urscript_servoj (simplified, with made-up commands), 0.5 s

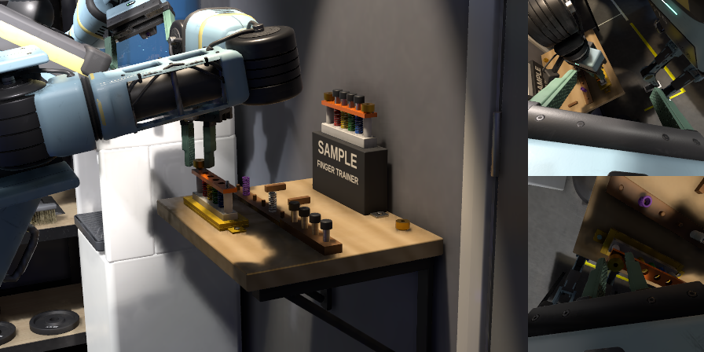R joints 128 7 -88 103 -80 91 54, 395 42 83, -1 -1 -100, 67 -74 0, 28. L joints 95 63 -28 123 -43 86 -61, 341 198 260, -16 -77 -61, -80 47 -38, 110. Torso joints 378. Camera -46 -1386 443, 35 90 -25, 93 -37 -2
right: servoj([2.2379, 0.1289, -1.5443, 1.7997, -1.3984, 1.5855, 0.9349])
right: rq_move(191)
left: servoj([1.6624, 1.1057, -0.4946, 2.1430, -0.7533, 1.5093, -1.0624])
left: rq_move(0)
set_torso([0.378])

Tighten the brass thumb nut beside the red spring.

right: servoj([2.1954, 0.1273, -1.4947, 1.8025, -1.4348, 1.6364, -0.1656])
left: servoj([1.6696, 1.1029, -0.4943, 2.1412, -0.7520, 1.5116, -1.0579])
set_torso([0.377])
